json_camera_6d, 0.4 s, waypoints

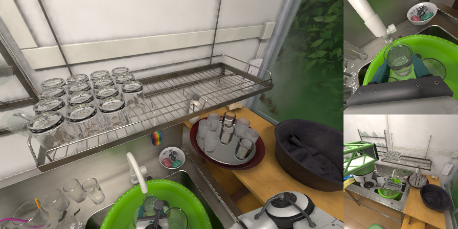R -79 357 553, -19 5 98, 98 1 19, 60. Base. Head -15 38. Camera 1014, 0 -79 -62
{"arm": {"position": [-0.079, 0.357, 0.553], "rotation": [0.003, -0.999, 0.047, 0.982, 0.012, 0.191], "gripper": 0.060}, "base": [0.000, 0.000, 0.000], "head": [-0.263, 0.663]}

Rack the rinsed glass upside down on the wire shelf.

{"arm": {"position": [-0.069, 0.363, 0.541], "rotation": [0.114, -0.941, 0.318, 0.963, 0.183, 0.196], "gripper": 0.050}, "base": [0.000, 0.000, 0.000], "head": [-0.264, 0.662]}
